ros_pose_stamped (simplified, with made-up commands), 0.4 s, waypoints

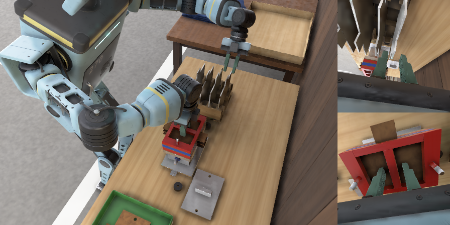R 506 -118 156, 0 -1 -100, 2 100 -1, 36. L 577 208 199, 0 -53 -85, 100 -1 0, 24. Base. Camera 714 -720 1005, -27 59 -77, 92 39 -2
right_pose: {position: {x: 0.5056, y: -0.1177, z: 0.1562}, orientation: {x: -0.008, y: -1.000, z: 0.005, w: 0.002}}
right_gripper: {position: 0.0364}
left_pose: {position: {x: 0.5769, y: 0.2078, z: 0.1993}, orientation: {x: 0.684, y: 0.674, z: -0.197, w: 0.197}}
left_gripper: {position: 0.0244}
base: {forward: 0.0000, left: 0.0000, turn_left: 0.000}

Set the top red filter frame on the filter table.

right_pose: {position: {x: 0.5056, y: -0.1177, z: 0.1563}, orientation: {x: -0.008, y: -1.000, z: 0.005, w: 0.002}}
right_gripper: {position: 0.0015}
left_pose: {position: {x: 0.5770, y: 0.2080, z: 0.1993}, orientation: {x: 0.684, y: 0.674, z: -0.197, w: 0.197}}
